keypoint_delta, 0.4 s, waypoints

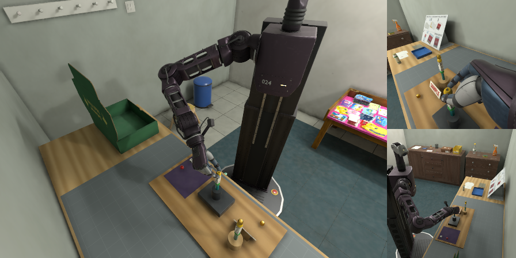R 70 542 405, 69 70 -21, -29 0 -96, 6, tips 12 27 105, 13 55 106, 6 37 54, -9 35 48, -18 34 44. Base. Camera 727, -1 65 76, 100 2 0

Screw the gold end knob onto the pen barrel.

R460474512503501511496501488t500491500i500506500m500500508r500499506l500499503 B500500500
